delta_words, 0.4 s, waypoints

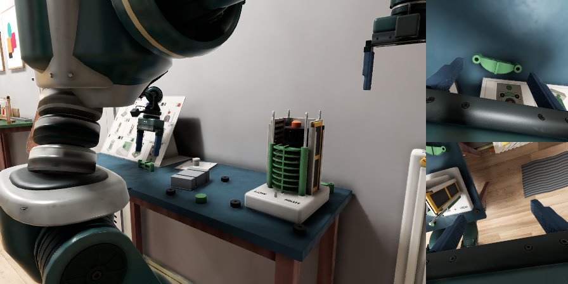R 358 -16 520, 0 100 0, 75 0 -66, 108. L -249 213 992, -14 98 -16, -72 1 70, 108. Base. Camera 285, 0 18 98, 100 0 0

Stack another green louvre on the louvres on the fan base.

R right 0 L left 1 down 51 away 2 cw 1 B500500500
